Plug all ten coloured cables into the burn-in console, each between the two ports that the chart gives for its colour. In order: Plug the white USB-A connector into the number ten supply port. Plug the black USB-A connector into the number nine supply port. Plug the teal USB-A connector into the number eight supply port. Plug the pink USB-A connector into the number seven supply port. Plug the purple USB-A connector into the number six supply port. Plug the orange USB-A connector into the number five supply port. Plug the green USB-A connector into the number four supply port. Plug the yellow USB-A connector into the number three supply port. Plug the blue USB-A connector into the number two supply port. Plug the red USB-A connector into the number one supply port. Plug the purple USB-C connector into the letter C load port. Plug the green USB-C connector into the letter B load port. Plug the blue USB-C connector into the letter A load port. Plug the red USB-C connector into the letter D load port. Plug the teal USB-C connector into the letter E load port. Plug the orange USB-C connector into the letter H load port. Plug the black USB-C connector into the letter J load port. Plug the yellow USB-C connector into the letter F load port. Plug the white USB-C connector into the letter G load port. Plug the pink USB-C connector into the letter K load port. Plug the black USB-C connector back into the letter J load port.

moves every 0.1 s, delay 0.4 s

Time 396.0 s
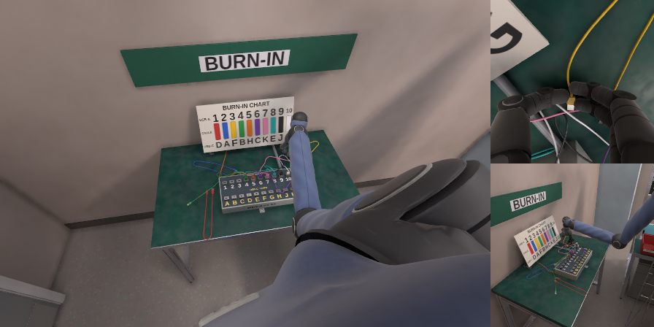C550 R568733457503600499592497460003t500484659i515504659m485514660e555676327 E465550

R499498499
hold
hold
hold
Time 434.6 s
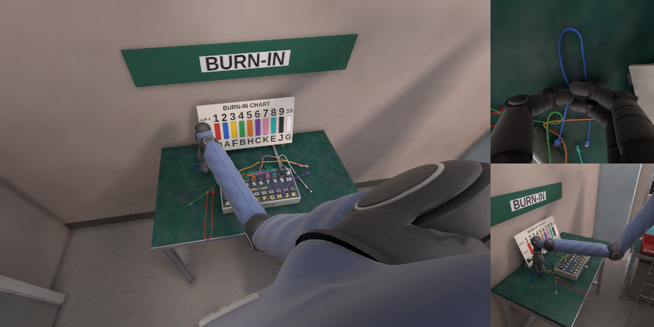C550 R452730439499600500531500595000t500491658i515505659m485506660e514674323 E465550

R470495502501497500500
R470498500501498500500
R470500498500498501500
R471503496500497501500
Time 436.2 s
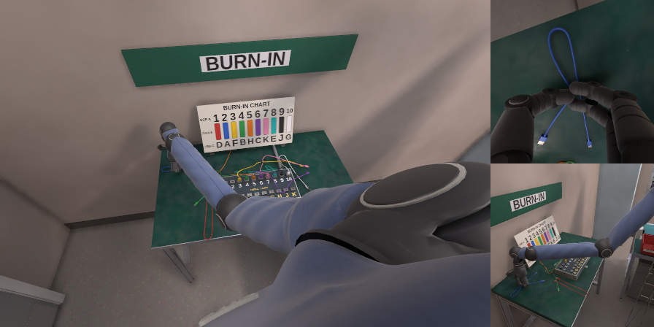C550 R416734439499600500520500598000t500491658i515505659m485505660e493661332 E465550

hold
R499500499
R499502499t500505497i500496498m500496497
Rt500501498i500501499m500500498
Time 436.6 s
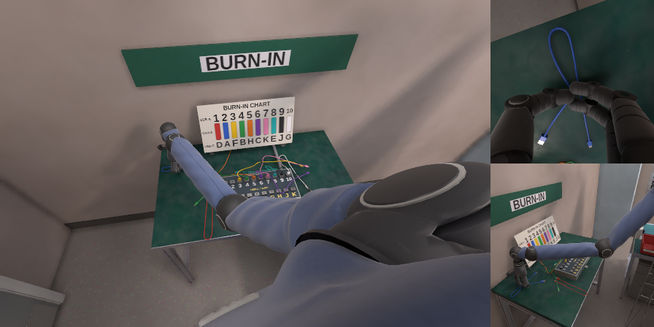C550 R415734439499600500520500598000t500491658i515505659m485505660e493661332 E465550

Rt500493500i500509500m500509500
Rt500487501i500515501m500514501
Ri500514501m500514501
hold
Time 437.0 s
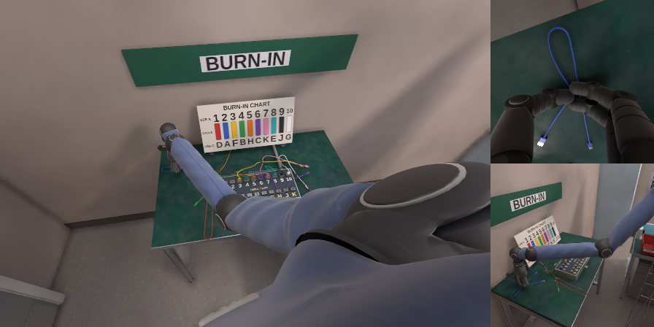C550 R415735439499600500520500598000t500491658i515505659m485505660e493661333 E465550

Rt500497500
hold
hold
hold
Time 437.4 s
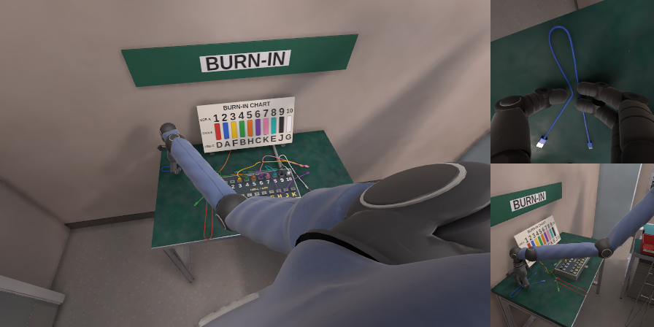C550 R415735439499600500520500598018t500479659i515519660m485519660e493661333 E465550

hold
R500494498
R501490498
R505487498
R510486497
R516486496
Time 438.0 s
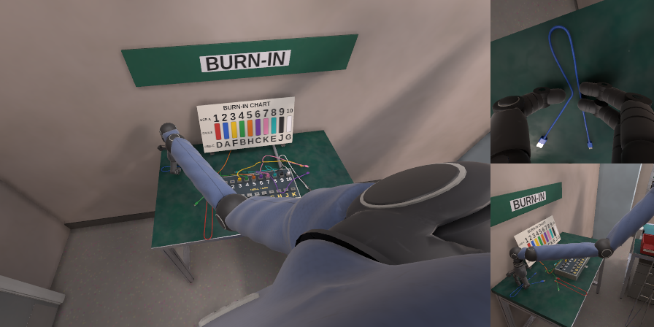C550 R415734439499600500520500598020t500478659i515521660m485521660e493661332 E465550

R519488495
R514493496
hold
R500499499500500499500
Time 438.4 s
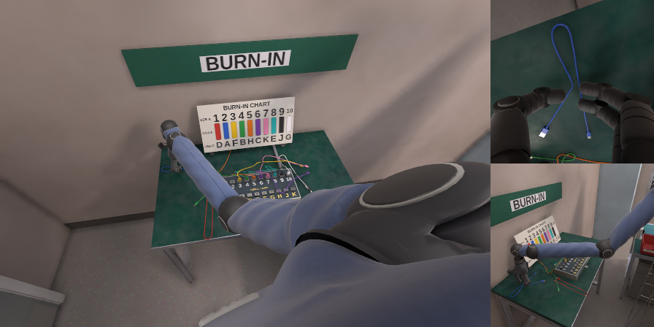C550 R419729438498600500519500598020t500478659i515521660m485521660e496664331 E465550

hold
hold
R503499496500501500500
R505499493500503500500
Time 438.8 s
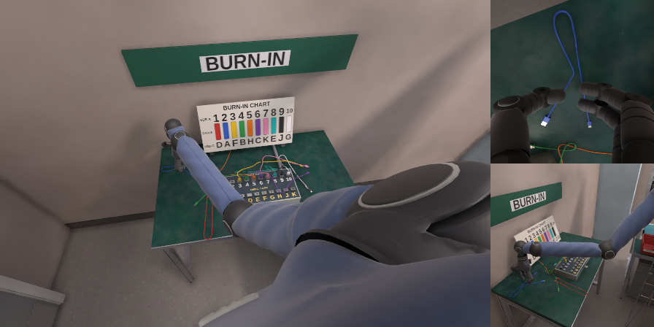C550 R422727437499600500519500598020t500478659i515521660m485521660e498666330 E465550

R509500489500506500500
R512500486501508499500
R517502482501510499500
R520503479500512499500
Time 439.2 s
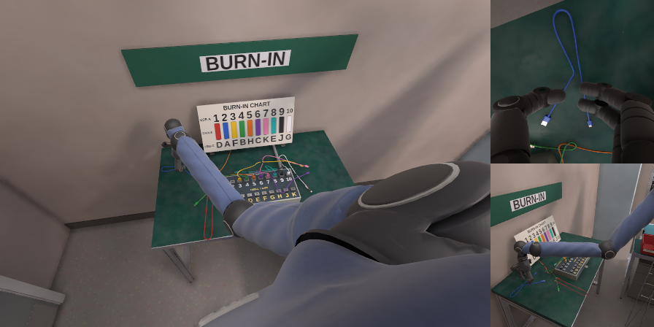C550 R424728436499600500521500598020t500478659i515521660m485521660e499667328 E465550

R520503478500513499500
R518503479501513499500
R516503483500511499500
R513502487500508499500
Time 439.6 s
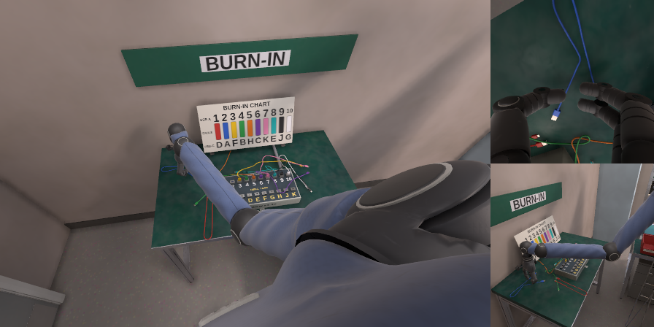C550 R431729429500600501536499593020t500478659i515521660m485521660e506672322 E465550

R508500491500505499500
R505500493500503499500
hold
hold
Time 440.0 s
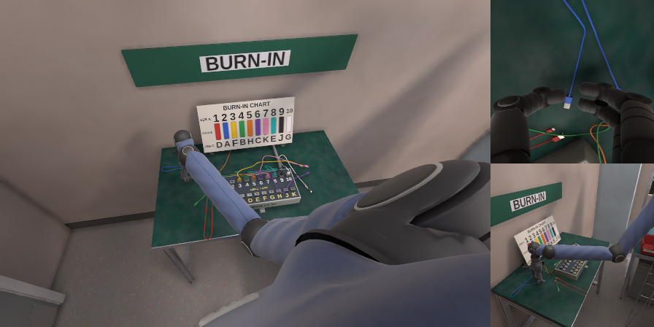C550 R437730423501600502550497586020t500478659i515521660m485521660e514677317 E465550

hold
hold
R500499499
R500501499
R500503498
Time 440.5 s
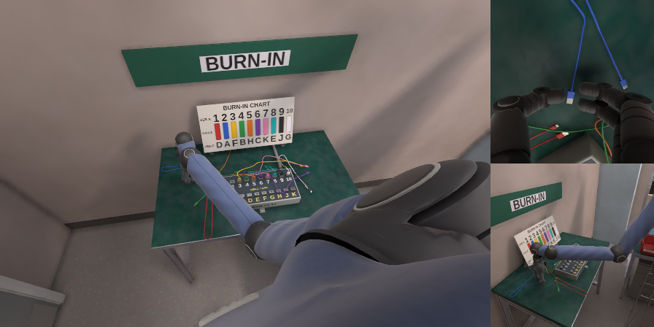C550 R439731421502600502552497585020t500478659i515521660m485521660e516678316 E465550

R500504499
R500504499
R500503499
R500503498
R500503499
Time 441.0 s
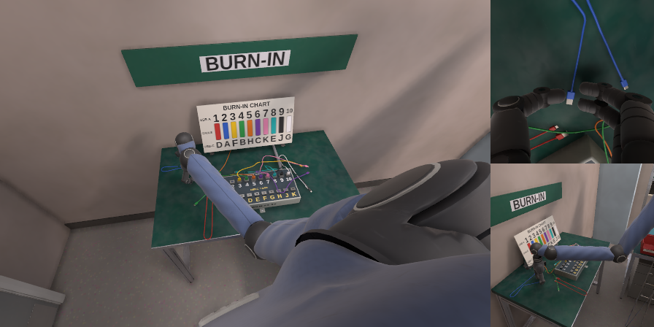C550 R439732421502600502552497585020t500478659i515521660m485521660e515678316 E465550

R500503499
R500502499
R500502498
R500503499
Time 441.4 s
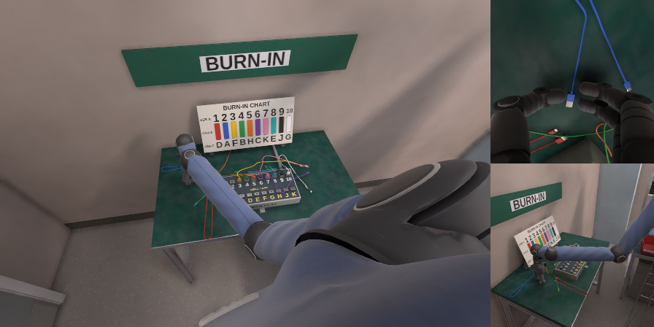C550 R439734421502600502552497585020t500478659i515521660m485521660e515678316 E465550

R500503499
R500498499
hold
hold
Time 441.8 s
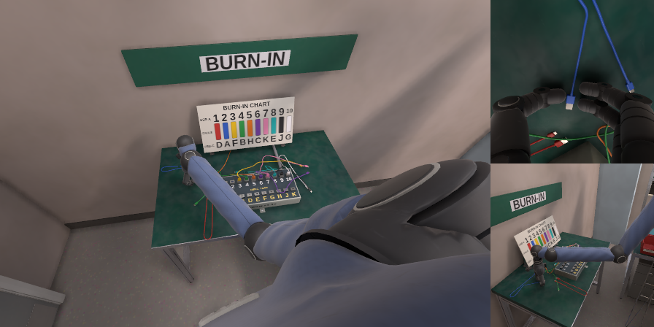C550 R439736421502600502552497585020t500478659i515521660m485521660e515678315 E465550

hold
hold
hold
hold
